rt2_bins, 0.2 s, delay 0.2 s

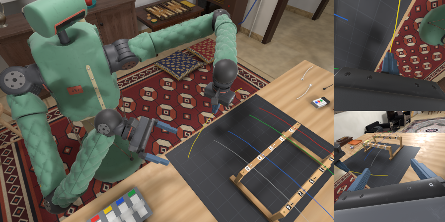R 678 198 1035, 62 72 -31, 76 -66 0, 110. L 567 481 944, 2 -1 -100, -92 -40 -1, 0. Camera 960 50 1586, -58 29 -76, 46 89 -1

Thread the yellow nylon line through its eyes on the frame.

0 128 128 128 128 128 128 0 120 132 137 125 127 156 255
